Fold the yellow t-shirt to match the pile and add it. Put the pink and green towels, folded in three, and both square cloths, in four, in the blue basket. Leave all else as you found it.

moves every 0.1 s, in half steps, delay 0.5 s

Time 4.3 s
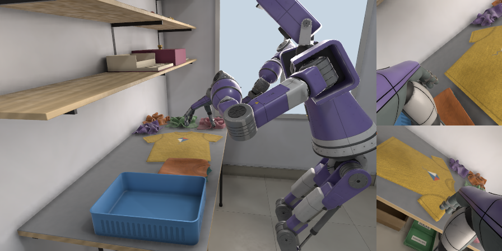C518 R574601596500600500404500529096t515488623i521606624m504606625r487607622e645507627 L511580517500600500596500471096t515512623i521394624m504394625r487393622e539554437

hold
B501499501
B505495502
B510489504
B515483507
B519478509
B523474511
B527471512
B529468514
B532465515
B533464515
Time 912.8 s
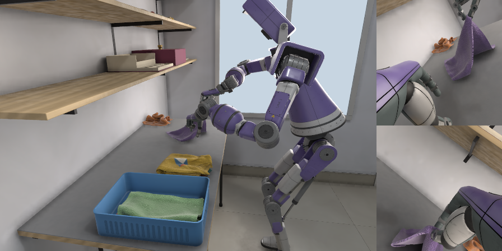C518 R519584611462593499407462499000t517540623i516557625m507545562r490543556e596535677 L504604554490597521550523416027t515483624i515424625m506457575r490460567e574581477

R497462503499498510500e509486505 L500496500508514503500t500501500i500499500
R496460505500498511500e507482505 L501498498508514503500i500499500
R496460505500500511500 L499498497508514503500t500501500i500499500
R495460502499500510500 L499496497507516505500
R495460502499498510500 L501496498507516505500t500501500i500499500
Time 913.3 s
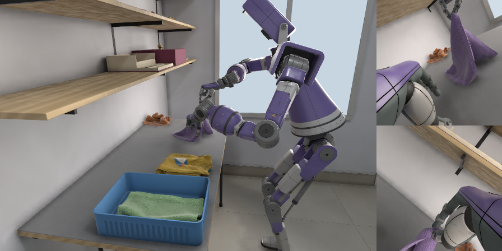C518 R517574611454589498411454498000t514541623i519556625m507545562r490543556e599533679 L504603553491595528538530412029t515484624i515423625m506457575r490460567e573580475

R497460503500498511500 L501498498508514503500
R497460503500498511500 L500496500508514503500t501501500i500499500
R496460505500498511500 L500496500505514504500
R497466503501498509500t503515494i501481492 L500498500506512502500
R497478501500500506500 L500498500504508501500t500501500
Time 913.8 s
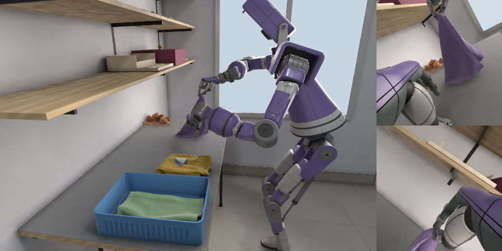C518 R516563612445584497416445497000t514541623i519556625m507545562r490543556e601529680 L504602553492593536524537410030t514484624i515422625m506457575r490460567e572580475

R498492499
hold
R500500500t501516494 L500500500500500500500
hold
hold
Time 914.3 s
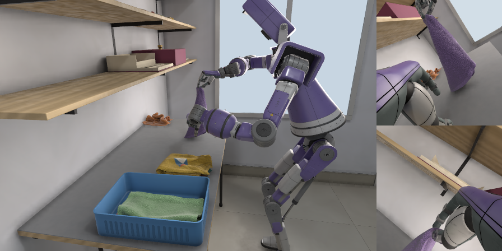C518 R515554613439579497421439496000t516540623i522555625m507545562r490543556e603527681 L504601553494591542513542410031t515485624i515421625m506457575r490460567e571580477

hold
hold
hold
hold
hold
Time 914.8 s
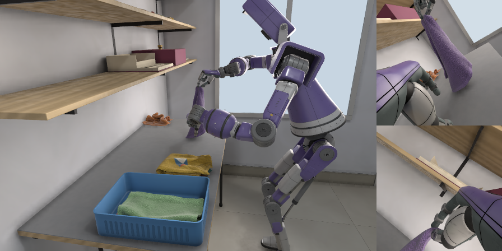C518 R515553613438579497421438496000t516540623i523555626m507545562r490543556e603527681 L504601553494591542513542410032t515486624i515421625m506457575r490460567e571580477

hold
hold
hold
hold
hold
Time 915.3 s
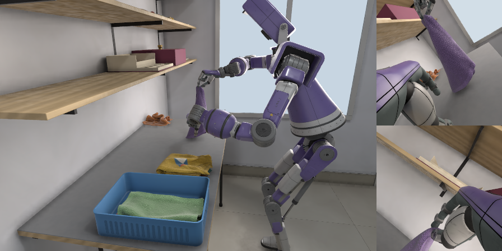C518 R515553613439579497421438496000t516540623i523555626m507545562r490543556e603527681 L504601553494591542513542410032t515486624i515421625m506457575r490460567e571580477

hold
hold
hold
hold
hold
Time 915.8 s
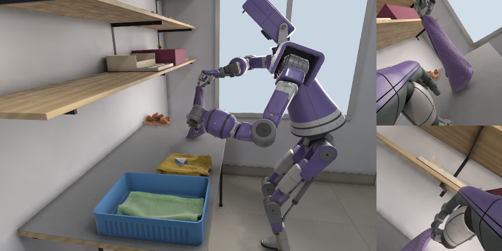C518 R515553613439579497421438496000t516540623i523555626m507545562r490543556e603527681 L504601553494591542513542410032t515486624i515421625m506457575r490460567e571580477

hold
hold
hold
hold
hold
